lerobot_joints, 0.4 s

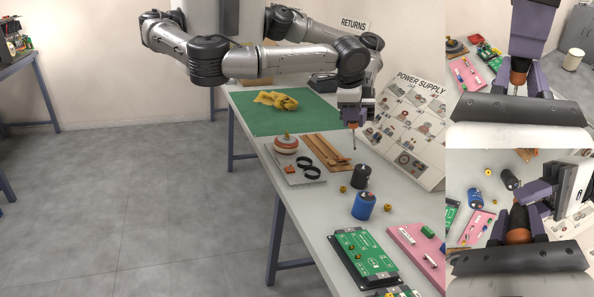R joints 87 -3 -86 70 -83 71 -149, 527 189 1117, -7 41 -91, -62 69 36, 29. L joints 56 67 -82 114 -123 -15 -2, 518 212 1084, 61 -79 -2, -78 -59 -21, 29. Torso joints 503. Base. Camera 1048 -411 1429, -79 33 -52, 38 92 0
{"right_j1.pos": 86.7, "right_j2.pos": -3.0, "right_j3.pos": -86.1, "right_j4.pos": 69.8, "right_j5.pos": -82.7, "right_j6.pos": 70.7, "right_j7.pos": -148.9, "right_grip.pos": 31, "left_j1.pos": 56.4, "left_j2.pos": 66.8, "left_j3.pos": -82.4, "left_j4.pos": 114.3, "left_j5.pos": -122.8, "left_j6.pos": -14.7, "left_j7.pos": -1.6, "left_grip.pos": 31, "t1.pos": 502.7, "forward.pos": 0.0, "left.pos": 0.0, "turn_left.pos": 0.0}

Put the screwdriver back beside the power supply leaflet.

{"right_j1.pos": 86.7, "right_j2.pos": -3.0, "right_j3.pos": -86.1, "right_j4.pos": 69.8, "right_j5.pos": -82.7, "right_j6.pos": 70.7, "right_j7.pos": -148.8, "right_grip.pos": 49, "left_j1.pos": 56.6, "left_j2.pos": 66.8, "left_j3.pos": -82.5, "left_j4.pos": 114.2, "left_j5.pos": -122.9, "left_j6.pos": -14.8, "left_j7.pos": -1.4, "left_grip.pos": 15, "t1.pos": 502.7, "forward.pos": -0.1, "left.pos": 0.0, "turn_left.pos": 0.0}
